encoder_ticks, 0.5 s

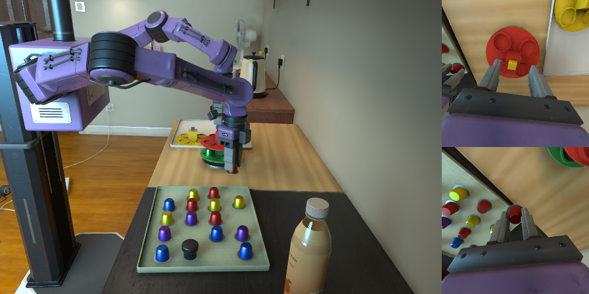R joints 115 39 50 86 89 82 -130, 569 -249 79, 0 1 -100, 61 79 1, 26. L joints 118 -6 56 62 -21 -90 61, 545 -58 160, 0 0 -100, 32 95 0, 56. Torso joints 647. Base. Camera 457 -1099 490, 8 92 -38, 100 -7 3
3353,2494,2619,3022,3059,2978,570,26,3391,1983,2685,2755,1814,1029,2742,56,647,0,0,2048

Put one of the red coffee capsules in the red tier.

3421,2340,2703,3028,3101,3080,681,24,3523,2222,2616,3131,1728,1170,2822,56,647,0,0,2048
